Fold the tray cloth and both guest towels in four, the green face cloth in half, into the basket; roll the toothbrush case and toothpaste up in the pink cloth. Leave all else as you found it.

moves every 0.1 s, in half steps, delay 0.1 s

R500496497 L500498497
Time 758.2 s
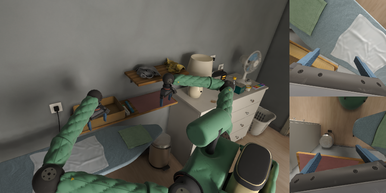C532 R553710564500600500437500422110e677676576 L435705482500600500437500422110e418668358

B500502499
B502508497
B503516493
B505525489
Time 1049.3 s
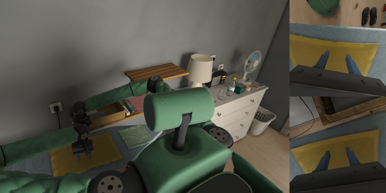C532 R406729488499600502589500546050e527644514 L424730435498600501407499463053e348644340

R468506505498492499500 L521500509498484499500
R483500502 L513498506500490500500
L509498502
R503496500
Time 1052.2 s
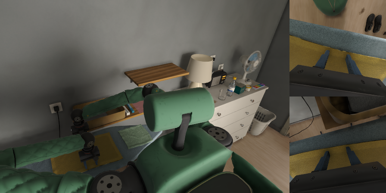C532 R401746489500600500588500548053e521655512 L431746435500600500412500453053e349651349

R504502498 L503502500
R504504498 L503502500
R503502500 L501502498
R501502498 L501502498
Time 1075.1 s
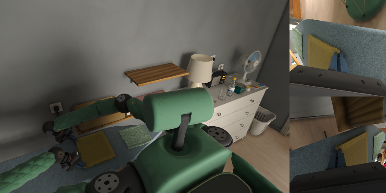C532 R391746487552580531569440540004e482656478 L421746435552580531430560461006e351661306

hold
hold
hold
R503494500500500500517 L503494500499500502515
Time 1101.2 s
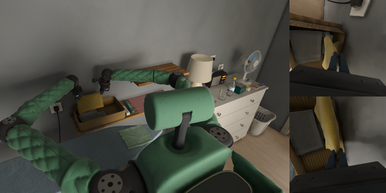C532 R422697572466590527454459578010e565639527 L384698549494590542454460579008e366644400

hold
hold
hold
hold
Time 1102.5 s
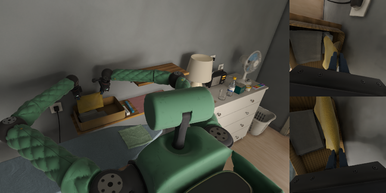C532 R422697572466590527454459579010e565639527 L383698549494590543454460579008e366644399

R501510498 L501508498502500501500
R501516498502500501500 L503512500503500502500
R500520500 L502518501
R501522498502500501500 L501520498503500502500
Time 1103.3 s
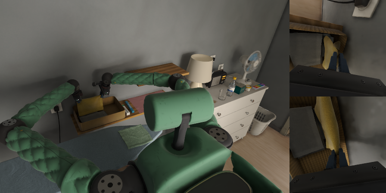C532 R422706571466589529455458578010e565642527 L383705549492589544454457578008e365646399

R516506474497498498500e493518499 L514504476497500500500
R516504474496500499500 L514504476
R516502474496500499500 L516502477498500499500
R518506474497500498500 L517504475497500498500
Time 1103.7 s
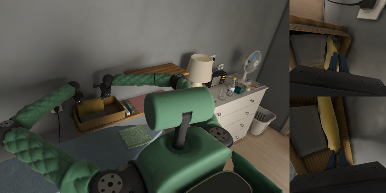C532 R425707567466590527454459579010e568642527 L386707544492590543454458579008e364646396

R517506475495500496500 L517504475495500496500
R517506475494500498500 L518506474495500496500
R517508475494500498500 L516508474494500498500
R517508475494500495500 L516510474494500498500
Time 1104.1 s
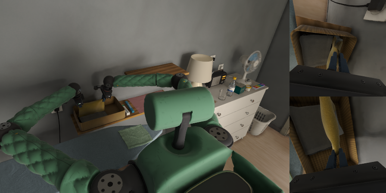C532 R428709562468592524453462580010e571643528 L389709539494591541453462580008e362647393

R514510476494500495500 L517510475494500498500
R514512476492500497500 L516512477492500497500
R516514477492500497500 L516514480494500495500
R516516477492500497500 L516516480494500495500
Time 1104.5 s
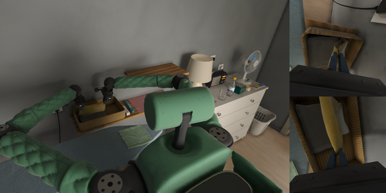C532 R430712557470593520452467582010e572644528 L392712534496593536453467581008e361648391

R515516478492500497500 L515514478492500497500
R513514480492500497500 L513514480491500495500
R513516480492500494500 L513516480491500495500
R515518481492500494500 L513518480491500495500
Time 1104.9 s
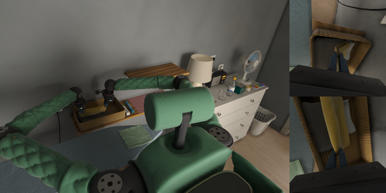C532 R433716552473595514451474583010e573646528 L395716529500595530451474583008e361650390

R513518480491500495500 L512518479491500495500
R513518480491500495500 L512518482491500495500
R512520482491500495500 L512520482491500495500e509514520
R512520482491500495500 L512520482491500495500e509514520
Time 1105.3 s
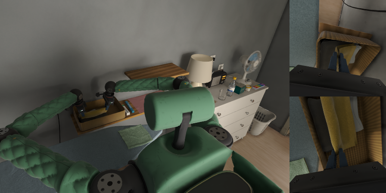C532 R435720548477597509451481585010e574648528 L396720526503597525451480585008e361652390

R512520484491500495500e480518499 L512518484489500494500e511518522
R511518486491500495500e476516498 L511520486489502494500e511520519
R509516489491500495500 L510518487492502494500
R509520489491500495500 L507518488492500497500
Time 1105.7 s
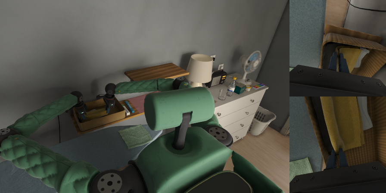C532 R437725545480598502450488586010e573650528 L398726523507598518450488586008e361653391

R506512492 L506512492494500498500
R505506494497500498500 L507506495497500498500
hold
L502496497498500499500
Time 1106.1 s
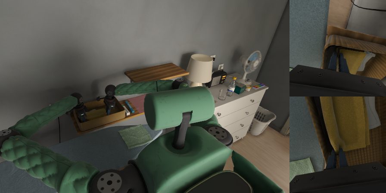C532 R438729543483599498450494586010e572652528 L399729521510598514450492586008e361655391

hold
hold
hold
R503496500500500500513 L502496501499500502516
R502492501 L502492501
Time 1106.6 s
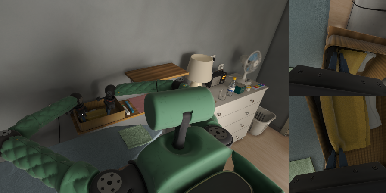C532 R438729543483599498450494586010e572652528 L399729521510599514450493586008e361655391

R500488503 L502486501500500500500
R504478501 L498478499
R507470501 L498470496
R508464499 L499464494
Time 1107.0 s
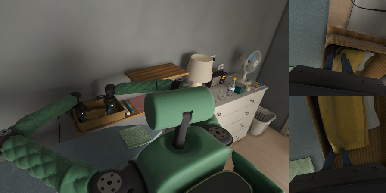C532 R438727544483599498450494586023e572651528 L399727521510599514450493586024e361654391

R508460499 L501460493
R510458500 L501458493e504486511
R511458499500500500507 L503458492500500500506
R519460492498500499500 L516458490498500499500
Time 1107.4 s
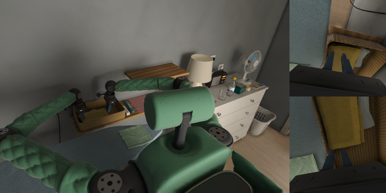C532 R439719544483599498450493586023e574648528 L398719520510599514450493586024e361651390

R525460484497500498516 L528460487496500499516
R531462477496500499500e510486500 L542462482494498498500
R538462471496500499510e517486501 L552462480495498496509
R544466471495500496500 L555464480495500496500
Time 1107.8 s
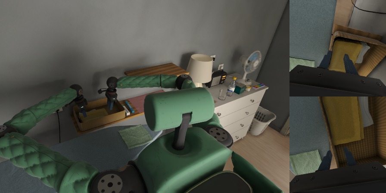C532 R445710540484599495450496586048e581642529 L405710517511599511449496586048e361646389

R546470471495500496500 L559466478494500498500
R555482472 L566482478
R567490474497500498500 L575492480498500499500e515496530
R578500475 L583502479e517500534
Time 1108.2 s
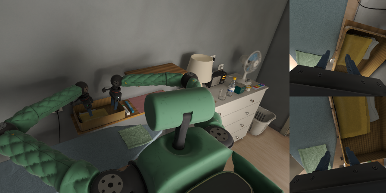C532 R454705535486599493450499586049e588641529 L416705513512599509449499586049e361644390

R583506476 L589504479497500500500
R583506476 L587506477
R584508475 L586508476
R583508476501500498500 L584508478
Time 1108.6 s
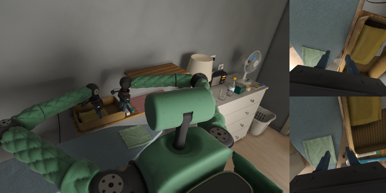C532 R474707529487599493450500586049e609642527 L436707508512599507449500586049e364643396

R580510477 L580510477500500500500e520506536
R577516477 L577516477
R569522478500500497500e553512488 L570522479499500502500
R559534481e536514490 L561534482
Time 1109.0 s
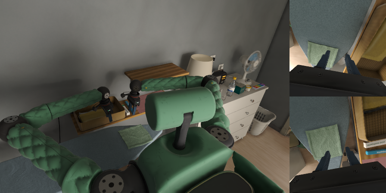C532 R488709525487599493450499586049e622643525 L451709504512599507449500586049e367643401

R548542482 L551542484
R542550482 L544550484
R541548484501500498500 L541550484
R541548484 L542548482
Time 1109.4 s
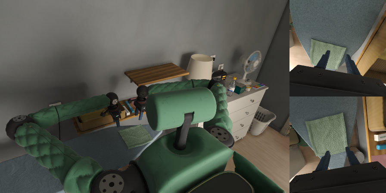C532 R500719522488599493450500586049e632646522 L463719501511599506449500586049e370648407

R542548482 L541546484500500503500
R541544484 L540544486e522526530
R534538486 L536540487e520524526
R522524489501500498500 L523528490e517516521
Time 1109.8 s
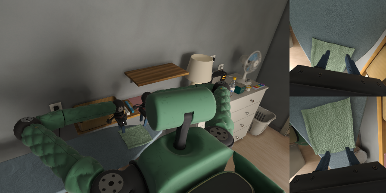C532 R510731519489599494450500586049e641652518 L474731498510599506449500586049e375654413

R511514493 L513514493e512514514
hold
R501500496 L499500494
hold
